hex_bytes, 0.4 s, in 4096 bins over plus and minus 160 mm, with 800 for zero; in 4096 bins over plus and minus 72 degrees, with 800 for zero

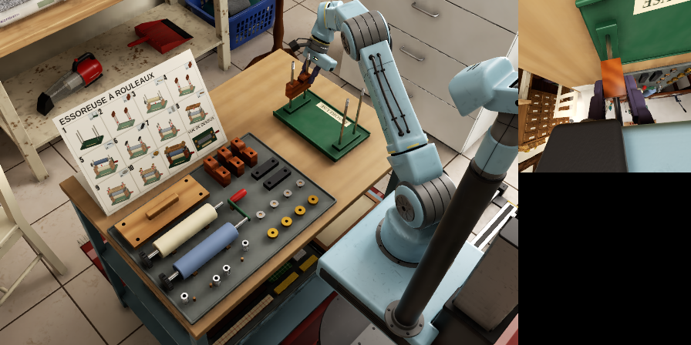R 143 1053 1230, -38 86 -33, 68 1 -74, 25. Base. Camera 1168, 0 78 62, 100 0 0

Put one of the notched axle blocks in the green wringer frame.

9108059D5800800800FFF800800800
